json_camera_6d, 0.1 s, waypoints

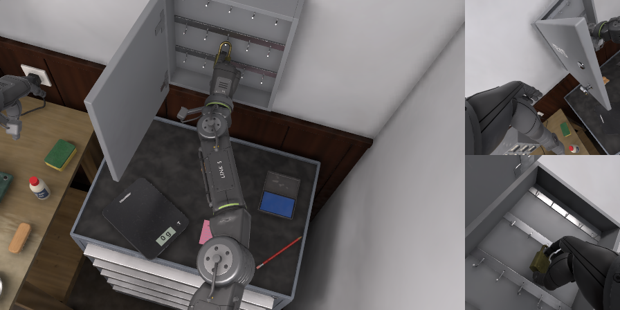R -29 -215 1124, 1 -45 89, 25 -86 -44, 14, tips 13 28 103, 12 72 105, 5 38 53, -8 37 47, -18 35 43. L -389 -80 869, -9 44 89, -26 86 -45, 81, tips 13 10 103, 18 -89 104, 3 -89 105, -11 -90 102, -24 -88 86. Camera 1351, 9 -44 -89
{"right": {"position": [-0.029, -0.215, 1.124], "rotation": [-0.968, -0.228, -0.107, 0.252, -0.862, -0.440], "gripper": 0.014, "thumb": [0.013, 0.028, 0.103], "index": [0.012, 0.072, 0.105], "middle": [0.005, 0.038, 0.053], "ring": [-0.008, 0.037, 0.047], "little": [-0.018, 0.035, 0.043]}, "left": {"position": [-0.389, -0.080, 0.869], "rotation": [0.962, 0.269, -0.040, -0.258, 0.856, -0.448], "gripper": 0.081, "thumb": [0.013, 0.010, 0.103], "index": [0.018, -0.089, 0.104], "middle": [0.003, -0.089, 0.105], "ring": [-0.011, -0.090, 0.102], "little": [-0.024, -0.088, 0.086]}}

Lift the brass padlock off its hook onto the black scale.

{"right": {"position": [-0.029, -0.215, 1.124], "rotation": [-0.967, -0.231, -0.107, 0.255, -0.858, -0.446], "gripper": 0.000, "thumb": [0.015, 0.041, 0.098], "index": [0.014, 0.055, 0.104], "middle": [0.005, 0.037, 0.053], "ring": [-0.009, 0.036, 0.048], "little": [-0.018, 0.035, 0.043]}, "left": {"position": [-0.389, -0.079, 0.869], "rotation": [0.962, 0.269, -0.040, -0.258, 0.857, -0.446], "gripper": 0.081, "thumb": [0.013, 0.010, 0.103], "index": [0.018, -0.089, 0.104], "middle": [0.003, -0.089, 0.105], "ring": [-0.011, -0.090, 0.102], "little": [-0.024, -0.088, 0.086]}}
